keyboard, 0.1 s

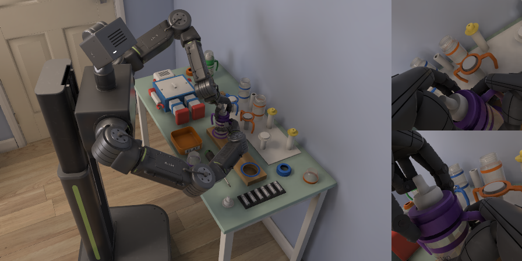R 120 1074 1224, -66 42 62, 69 0 73, 50, tips 13 7 104, 18 69 106, 3 70 106, -10 69 102, -23 65 92. L 119 1015 1226, 0 100 0, -71 0 -71, 55, tips 13 -5 104, 20 -73 105, 5 -72 105, -8 -34 55, -18 -33 50. Base. Camera 1147, 0 67 74, 100 0 0

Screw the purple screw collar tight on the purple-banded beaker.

R> x14 L> e7 x16 thumb 0 -2 0 index 0 1 0
